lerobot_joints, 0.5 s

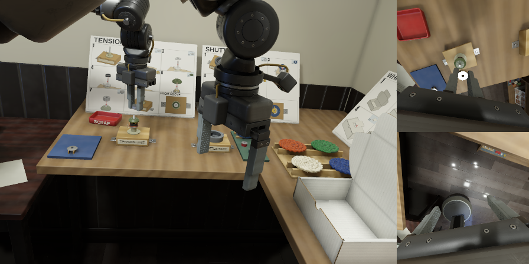R joints 132 21 -128 88 -71 40 151, 565 -238 217, 0 0 -100, 0 -100 0, 110. L joints 114 19 -122 65 -78 30 161, 640 275 125, 0 0 -100, 49 -87 0, 21. Torso joints 669. Camera 268 -554 462, 55 73 -41, 82 -56 10
{"right_j1.pos": 132.1, "right_j2.pos": 20.6, "right_j3.pos": -128.0, "right_j4.pos": 87.9, "right_j5.pos": -71.2, "right_j6.pos": 39.5, "right_j7.pos": 150.6, "right_grip.pos": 100, "left_j1.pos": 113.7, "left_j2.pos": 19.4, "left_j3.pos": -122.0, "left_j4.pos": 64.8, "left_j5.pos": -78.3, "left_j6.pos": 30.1, "left_j7.pos": 161.4, "left_grip.pos": 19, "t1.pos": 668.9}

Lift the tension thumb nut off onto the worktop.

{"right_j1.pos": 131.9, "right_j2.pos": 20.5, "right_j3.pos": -128.0, "right_j4.pos": 87.9, "right_j5.pos": -71.2, "right_j6.pos": 39.5, "right_j7.pos": 150.7, "right_grip.pos": 100, "left_j1.pos": 111.8, "left_j2.pos": 7.6, "left_j3.pos": -125.5, "left_j4.pos": 59.9, "left_j5.pos": -72.8, "left_j6.pos": 34.7, "left_j7.pos": 149.4, "left_grip.pos": 12, "t1.pos": 669.9}
